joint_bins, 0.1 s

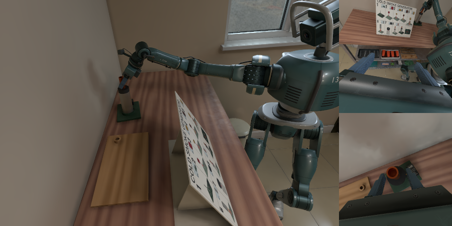R joints 114 102 -78 69 -130 88 30, 229 -839 198, 16 -58 -80, -96 -27 0, 56. L joints 70 68 -26 105 -46 88 -29, 381 234 314, 12 -84 -52, -99 -16 4, 110. Torso joints 321. Base. Camera 971 -263 644, -74 -33 -58, -37 93 -5

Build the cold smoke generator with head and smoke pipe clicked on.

128 128 130 130 127 131 128 131 128 128 128 128 128 128 128 255 128 128 128 128
